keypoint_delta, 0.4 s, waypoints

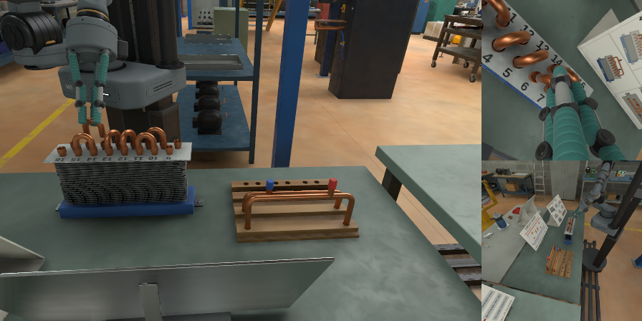R -306 261 622, 5 82 -57, 8 -57 -82, 17. Base. Camera 483, 2 49 87, 100 -3 0

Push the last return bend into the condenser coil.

R500507500503496494502501502 B500500500
